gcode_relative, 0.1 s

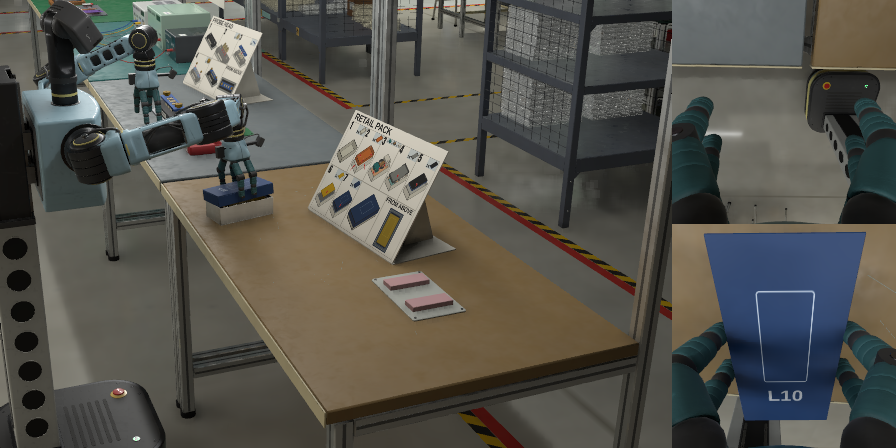R 482 10 77, 5 -8 -100, 20 -98 9, 86, tips 19 -50 131, 19 52 131, -19 52 132, -19 -50 131. L 330 387 198, 0 0 -100, 0 -100 0, 112, tips 19 66 131, 19 -66 131, -19 -66 131, -19 66 131. Base. Camera -232 -2322 962, 37 85 -38, 92 -39 1

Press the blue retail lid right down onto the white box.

T1 G91 G1 X1.1 Y-0.3 Z-0.9 A-0.2 B0.6 C0.0 S70.8
